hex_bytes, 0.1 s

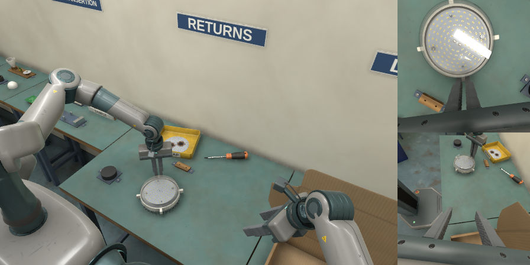R 150 697 463, -39 82 42, 74 0 68, 60. L -181 932 858, -1 100 0, -99 -1 -15, 9. Base. Camera 968, -1 63 78, 100 1 0

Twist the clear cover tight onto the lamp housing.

80080080080080080087580F75680E8007F89CDFF9800800800
